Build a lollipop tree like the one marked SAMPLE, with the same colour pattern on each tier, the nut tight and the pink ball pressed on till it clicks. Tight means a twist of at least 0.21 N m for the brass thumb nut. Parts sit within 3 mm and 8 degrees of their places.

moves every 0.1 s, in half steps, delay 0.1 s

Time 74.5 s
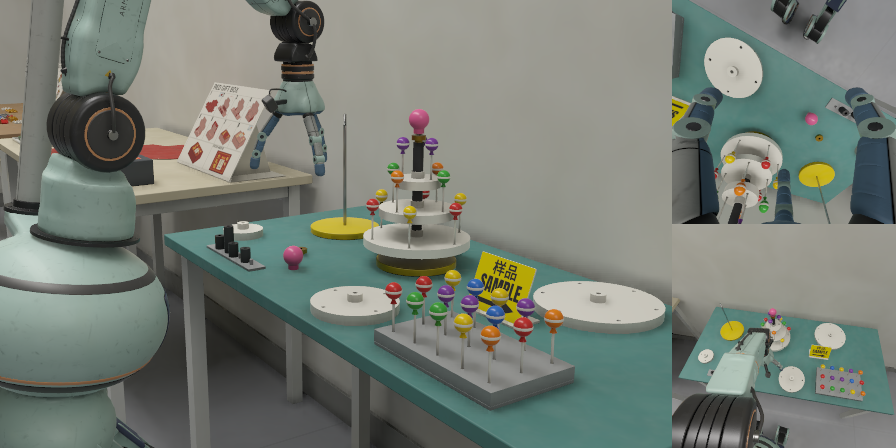C514 R477569615500600501450499587142t500418647i571541647m429541647e423456570

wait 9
R500498500t500501500i499500500m501500500
R500486500t500512500i490494500m510494500
R500474500
R500480500t500510499i491495499m509495499
Rt500506499i491495499m509495499
Rt500505500i490495500m510495500
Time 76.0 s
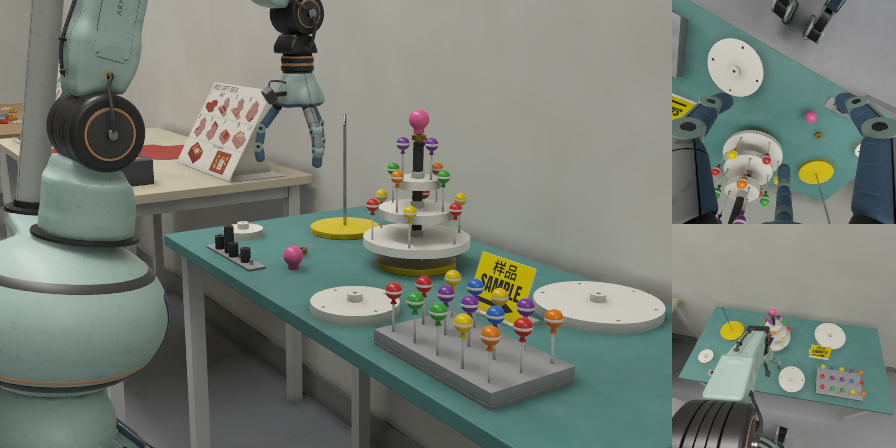C514 R477565615500600501450499587123t500431647i560535647m440535647e421455569

Rt500505500i490494500m510494500
Rt500506500i489494500m511494500
Rt500508500i490494500m510494500
Rt500509500i490494499m510494499
Rt500509500i490494495m510494495
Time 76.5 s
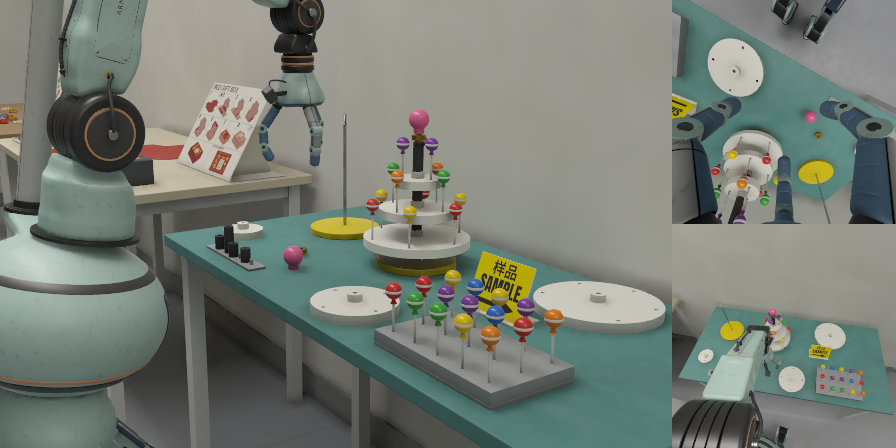C514 R477565615500600501450499587093t500440646i545526647m455526647e421456569

R500494500t500509500i490494491m510494491e500494500
R502478501t500508500i488493488m512493488e500478500
R504460501t500512495i490494491m510494491e500462500
R503450503t500512491i491494495m509494495e498454499
R501450502500500500500t500512489i492495498m508495498e498452499
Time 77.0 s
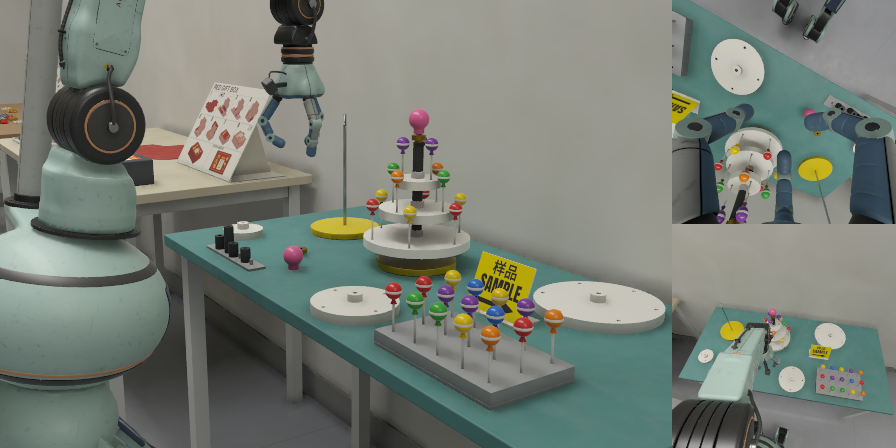C514 R477560615500600501450499587055t500456645i527516634m473516634e421451569

R500454500t500512491i489494499m511494499e500452500
R500458500t500509495i490494500m510494500e501452502
R500466500500500500500t500507498i496498500m504498500e505454504
R498476499t500505499i496498500m504498500e508456509
R497492497t500504500e510470509
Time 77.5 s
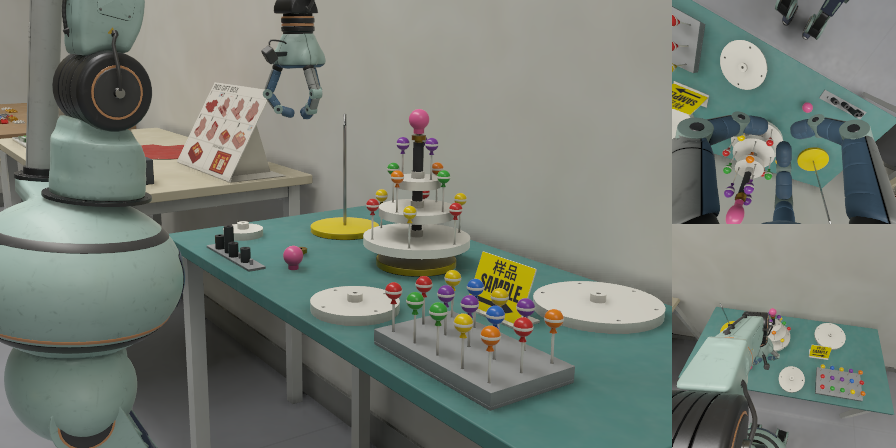C514 R477548616500600501450499587024t500473633i514508633m486508633e421438569

R497504497499500502500t500508500i498499500m502499500e507490506
hold
Rt500506500
Rt500500499
Rt500502498i496498497m504498497
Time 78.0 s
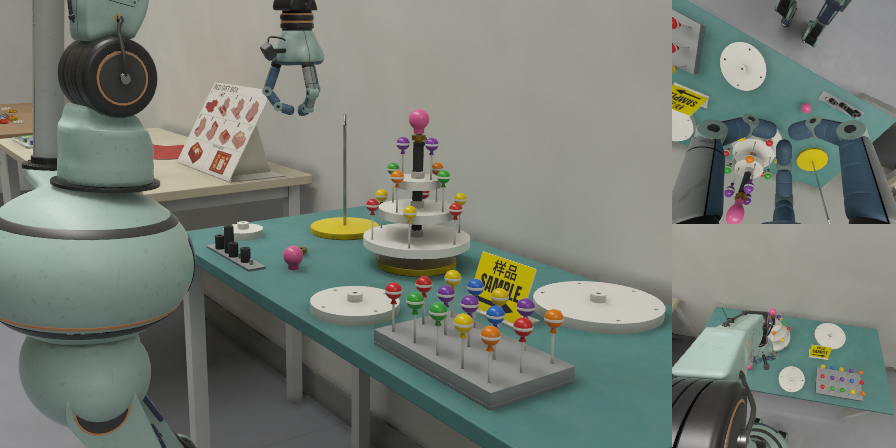C514 R476547615500600501450499587015t500483633i512507633m488507633e422434570

Rt500503500i499500500m501500500 B507504501
Rt500503499i497498498m503498498 B519511504
Rt500505498i494496496m506496496 B531519507
Rt500500501i502501501m498501501 B541525509
B546529511
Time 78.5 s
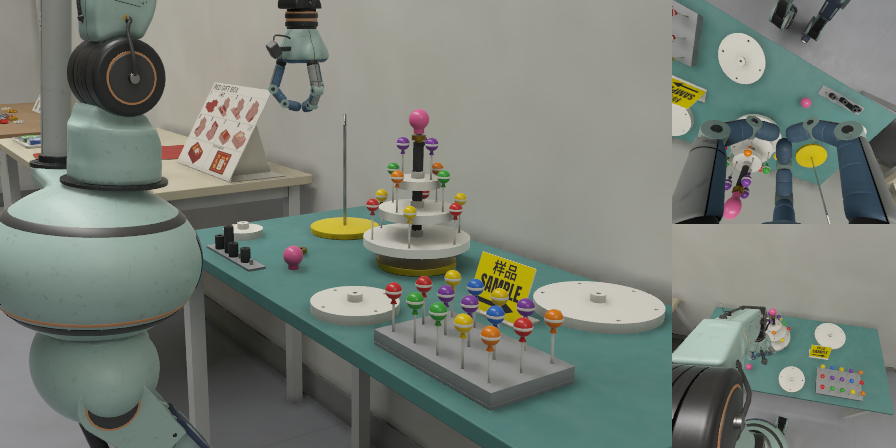C514 R480546623500600502449499586006t500487631i508505630m492505630e426434577

B546529511
B541525509
B532519507
B520512505
hold
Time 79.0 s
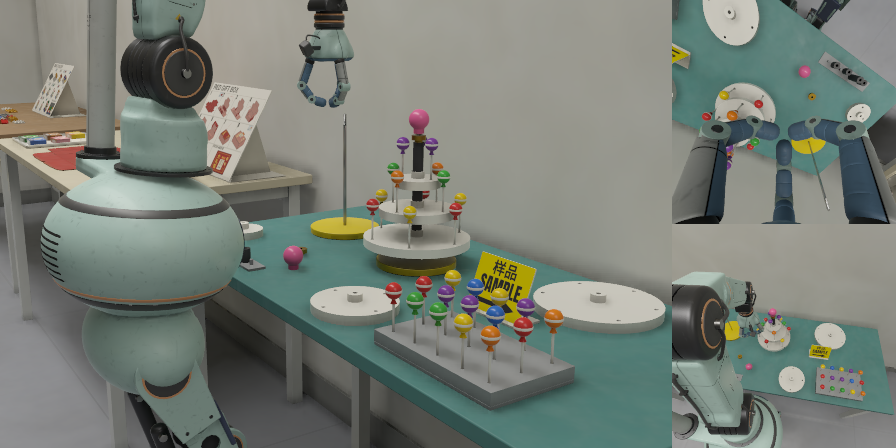C514 R491547651500600501446499584012t500486633i512507632m488507632e439434602

hold
hold
hold
R503500505
hold
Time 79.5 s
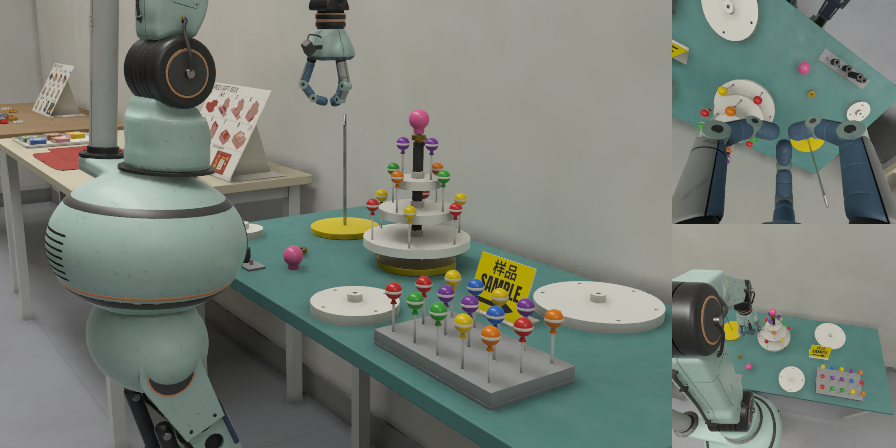C514 R491547651500600501446499584012t500486633i512507632m488507632e439435603

hold
hold
hold
hold
R488520513511514499500
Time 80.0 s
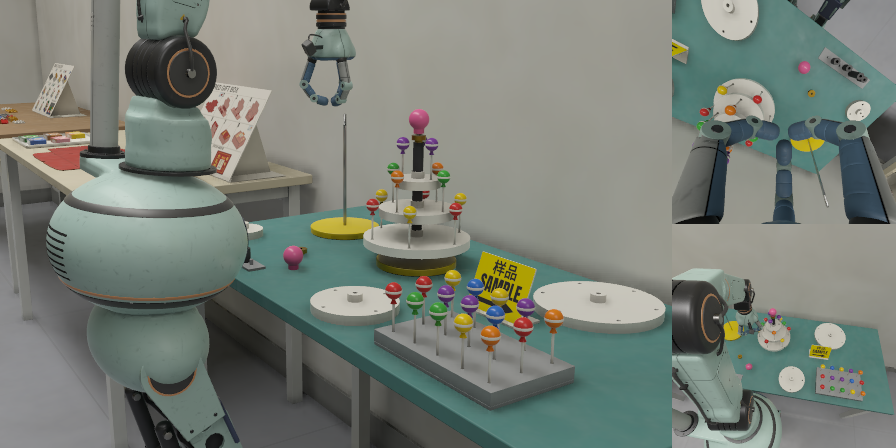C514 R491547652500600501446499584012t500486633i512507632m488507632e439434604

R476542526521528500500
R468552532525538501500
R467554534524544505500
R464554537521546508500
R463554541520548510500
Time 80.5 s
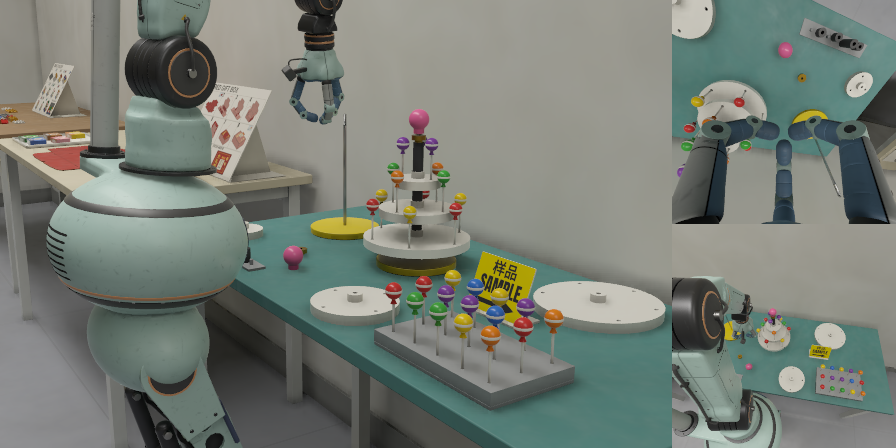C514 R485557659501599517470484594012t500486633i512507632m488507632e441435605

R461554547518548511500
R460556551516548511500
R459562546511550505500
R457566541504550499500
R454558536501548496500
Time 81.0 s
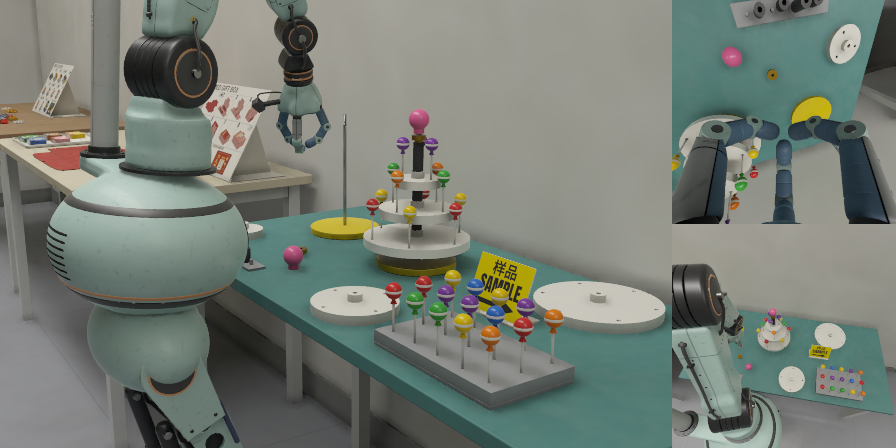C514 R474573672504595529517470594012t500486633i512507632m488507632e447439617

R450550535503546497500
R446544534503544497500
R444540536506546495500
R443536529507546496500
R446534520505548497500
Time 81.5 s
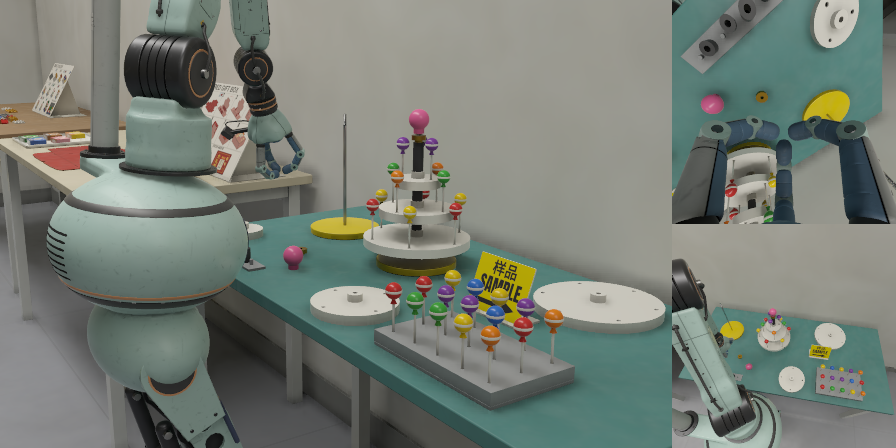C514 R461588681520595526554467577012t500486633i512507632m488507632e445446638

R450530513503548497500
R454528509503546497500
R456528508502546494500
R456528508502548494500
R456526508502548494500
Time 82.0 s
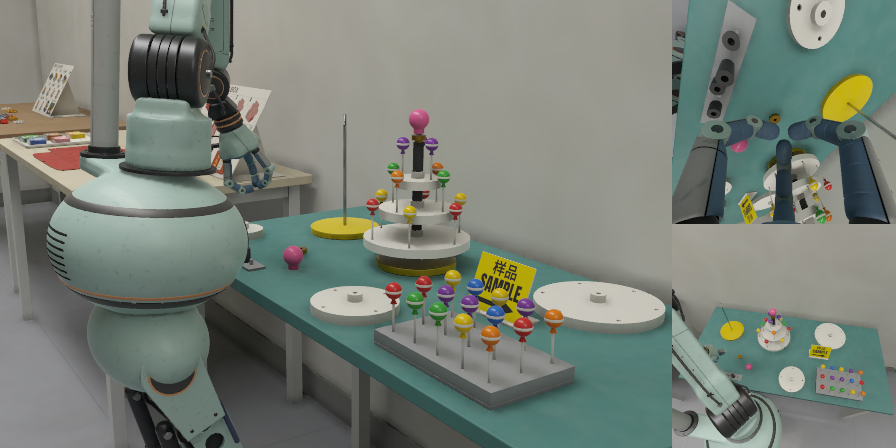C514 R448596684534593516581462544012t500486633i512507632m488507632e432455653

R456526508500546492500
R454526507501546490500
R452526507503548490500
R452526509502548492500
R454526507502546492500
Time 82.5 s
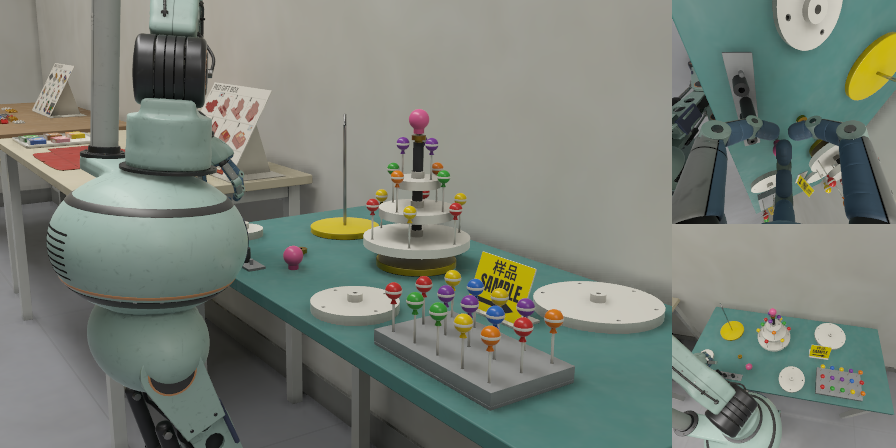C514 R436603685545589499589455503012t500486633i512507632m488507632e418465663

R457526506502546492500
R463524506502542494500
R478514504501524498500
hold
R500500500500500500500
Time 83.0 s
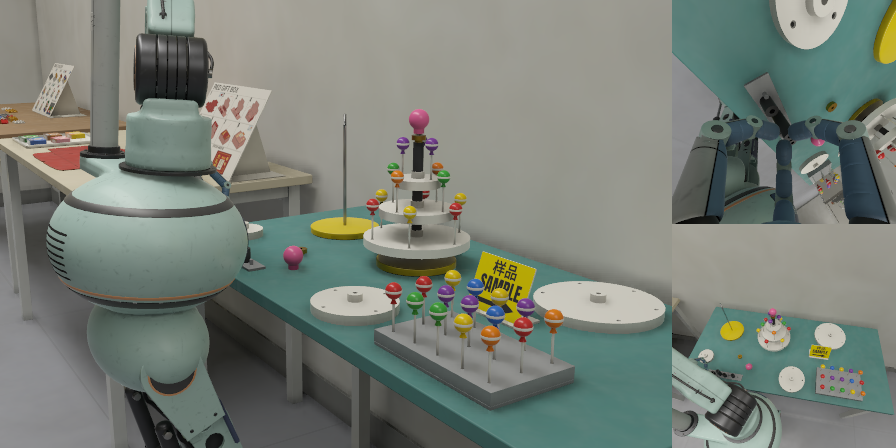C514 R425609686547587483581450470012t500486633i512507632m488507632e410475670

hold
hold
hold
hold
Ri503502506m497502506
Ri507504506m493504506
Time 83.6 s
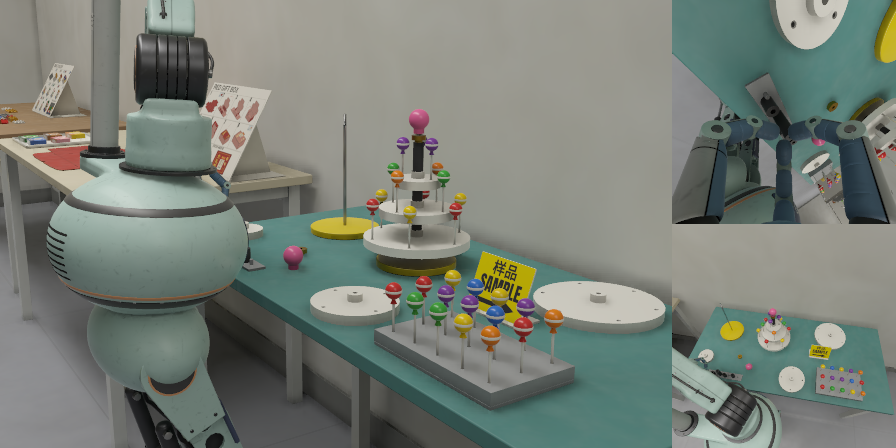C514 R425609686547587483581450470013t500486633i512507633m488507633e410475670

Ri507504506m493504506
Ri508504506m492504506
Ri506503505m494503505
Ri506503505m494503505
Ri506503504m494503504
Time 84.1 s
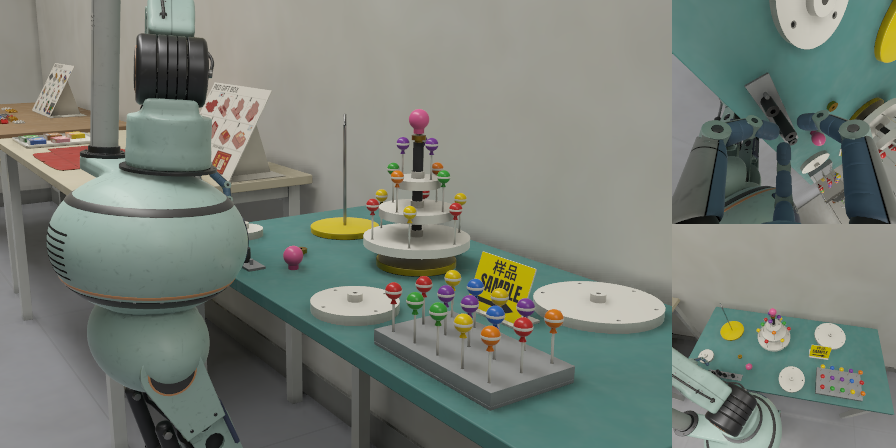C514 R425609686547587483581450470029t500485633i523513643m477513643e410475670

Ri504503503m496503503
hold
hold
hold
hold
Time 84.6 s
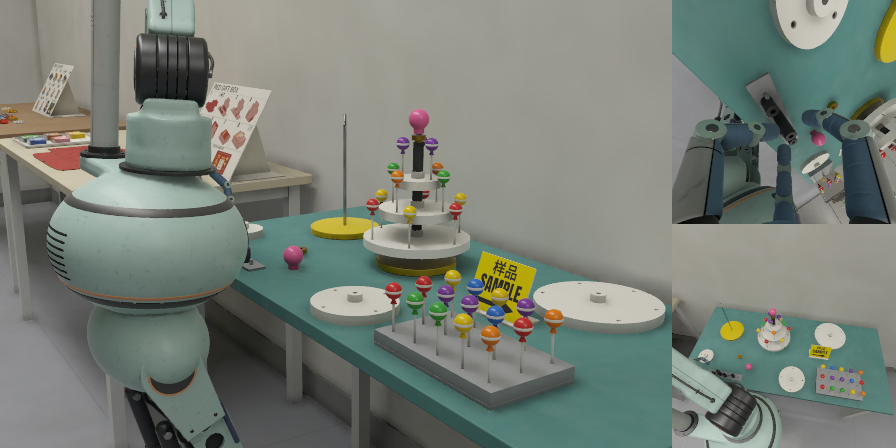C514 R425609686547587483581450470036t500486633i527516647m473516647e410475670

R498528493
R498556487
R496560491
R499546498500502500500
R500530500
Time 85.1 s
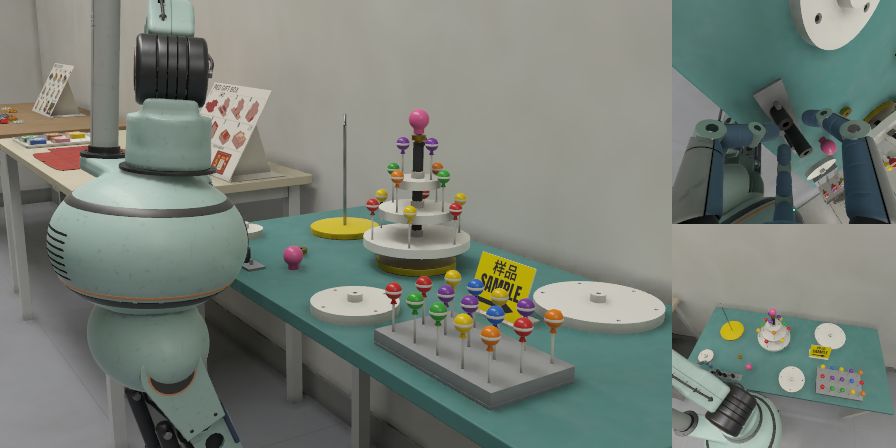C514 R425620685547586482581450470036t500486633i527516647m473516647e408482674

R501520498
hold
R500502500
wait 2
Ri492495502m508495502
hold
